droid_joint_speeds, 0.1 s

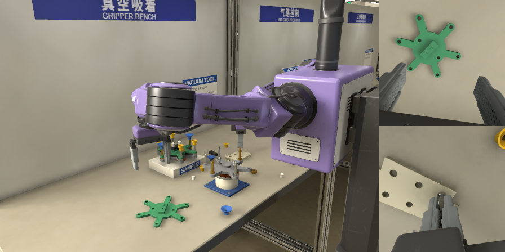R joints 98 51 56 90 -64 -74 21, 529 -307 50, 0 0 -100, 58 -81 0, 8. L joints 128 72 49 114 -52 -98 44, 449 336 197, 0 0 -100, 40 92 0, 94. Torso joints 834. Base. Camera -254 926 585, 64 -71 -29, -75 -67 -3

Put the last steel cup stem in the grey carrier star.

[0.15, 0.07, 0.00, 0.11, 0.08, -0.14, 0.07, 1.00, 0.00, 0.00, 0.00, 0.00, 0.00, 0.00, 0.00, 0.00, 0.000, 0.000, 0.000, 0.00]
